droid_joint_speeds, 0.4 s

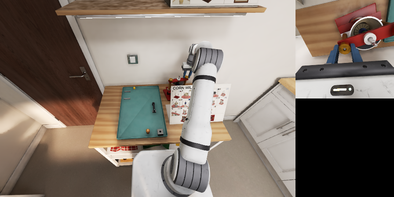R joints 17 52 63 0 66 166, 719 -202 1059, 0 0 -100, 6 100 0, 30. Torso joints 610. Base. Head -2 50. Camera 1 147 1638, 65 -2 -76, -4 -100 0

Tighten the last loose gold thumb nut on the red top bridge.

[0.00, 0.00, 0.00, 0.00, 0.00, 0.00, 0.61, 0.000, 0.000, 0.000, 0.000, 0.00, 0.00]
